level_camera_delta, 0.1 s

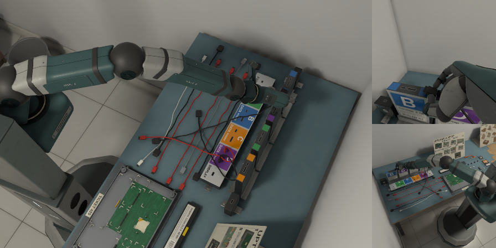R 241 1283 740, 38 76 53, 82 -1 -57, 9, tips 18 29 107, 18 62 107, 7 44 66. Base. Camera 1431, -7 89 45, 100 7 0

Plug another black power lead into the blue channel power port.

R500508500500501501497t499501499i501497499m500500499 B500500500
